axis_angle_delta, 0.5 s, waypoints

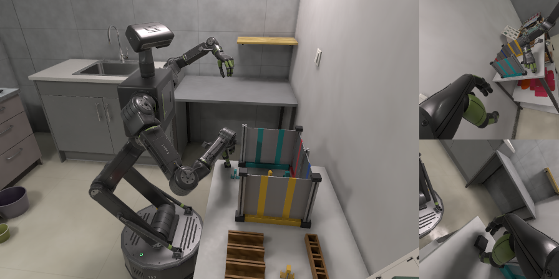R 380 -12 37, 20 5 -98, -26 97 0, 47, tips 15 16 124, 24 78 125, 6 78 125, -10 41 66, -21 38 59. L 341 425 337, 22 -26 -94, -60 72 -35, 44, tips 15 -17 124, 23 -76 125, 6 -76 125, -10 -40 66, -21 -39 60. Base. Camera 427 -1115 793, -10 86 -50, 99 12 0

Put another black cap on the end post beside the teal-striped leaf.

right position: 0.1 -0.1 -1.8; gripper: 3.7; thumb: 0.0 0.6 0.0; index: 0.0 -0.6 0.0; middle: 0.0 -0.7 0.0; ring: 0.0 0.0 0.0; little: 0.0 0.0 0.0
left rotation: 0.90 -0.42 0.09 0.1; gripper: 4.5; thumb: 0.0 0.0 0.0; index: 0.0 0.0 0.0; middle: 0.0 0.0 0.0; ring: 0.0 0.0 0.0; little: 0.0 0.0 0.0
base: 0.0 0.0 0.0
